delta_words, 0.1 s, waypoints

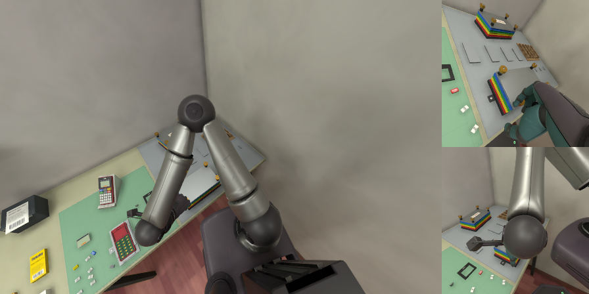R -181 679 178, 0 100 0, 28 0 96, 23, tips 15 20 124, 15 72 125, 6 44 74, -10 40 66, -22 39 59. Base. Camera 1640, 0 80 61, 100 0 0

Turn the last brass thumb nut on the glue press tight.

R right 20 away 27 tipaway 0 open 1t500500500i500501500m500500500r500500500l500499500 B500500500
